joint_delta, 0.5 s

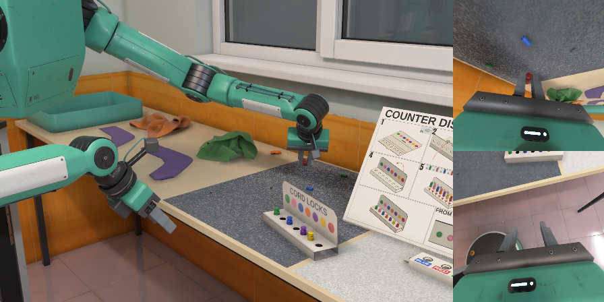R joints 15 59 -46 131 -138 52 12, 444 -190 113, 42 46 -78, 74 -68 0, 49. L joints 56 23 -60 59 28 -106 120, 700 344 78, -9 55 -83, -99 -9 5, 13. Torso joints 677. Camera 767 -1111 552, -19 94 -29, 98 19 -2

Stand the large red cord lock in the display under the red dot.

R500500500500499500500500 L546522420620549493210497
